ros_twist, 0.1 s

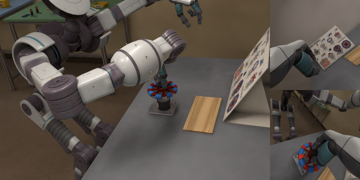R 614 12 136, -1 -1 -100, -68 74 -1, 26, tips 17 34 153, 34 81 154, 8 80 154. L 641 330 301, 32 6 -95, -95 0 -32, 22, tips 21 -29 153, 22 -87 155, 9 -55 92. Camera 1195 -1035 815, -49 71 -50, 85 50 -13

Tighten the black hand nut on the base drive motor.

right_twist: {linear: {x: -0.001, y: 0.005, z: 0.000}, angular: {x: 0.00, y: 0.00, z: 0.01}}
right_gripper: {position: 0.011}
right_thumb: {thumb_x: 0.000, thumb_y: 0.000, thumb_z: 0.000}
right_index: {index_x: 0.000, index_y: 0.000, index_z: 0.000}
right_middle: {middle_x: 0.000, middle_y: 0.000, middle_z: 0.000}
left_twist: {linear: {x: -0.003, y: 0.005, z: 0.000}, angular: {x: 0.00, y: 0.00, z: 0.01}}
left_gripper: {position: 0.022}
left_thumb: {thumb_x: 0.000, thumb_y: 0.000, thumb_z: 0.000}
left_index: {index_x: 0.000, index_y: 0.000, index_z: 0.000}
left_middle: {middle_x: 0.000, middle_y: 0.000, middle_z: 0.000}
